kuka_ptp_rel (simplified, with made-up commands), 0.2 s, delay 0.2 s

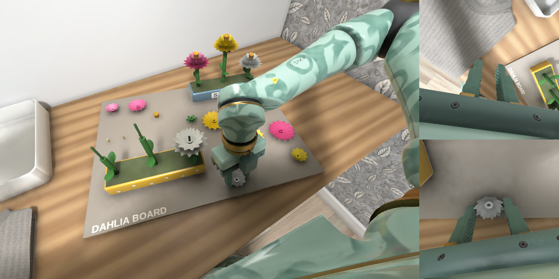R joints 114 44 -115 137 -114 87 -122, 334 -168 813, -18 -2 -98, 10 -100 0, 43. L joints 141 77 -96 125 -119 139 -144, 380 343 1031, 0 0 -100, 61 -79 0, 21. Torso joints 204. Base. Head -24 54. Camera 195 -30 1226, 54 -24 -81, -41 -91 0

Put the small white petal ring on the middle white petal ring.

R: PTP_REL {A1 1.50, A2 0.14, A3 1.23, A4 0.48, A5 1.85, A6 1.14, A7 -0.49}
R: GRIP(40.2)
